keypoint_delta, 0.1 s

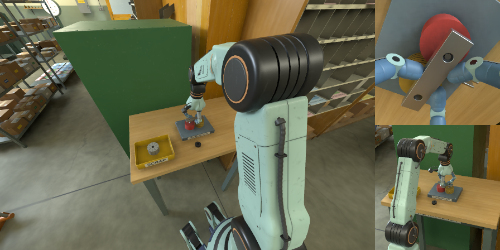R 38 458 519, -3 100 4, -34 -5 94, 24, tips 0 -24 133, 16 10 131, -14 9 131. Camera 525, 0 70 72, 100 0 0

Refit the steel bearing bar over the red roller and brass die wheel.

R500505499495499515505501487t500506497i499497499m501496499
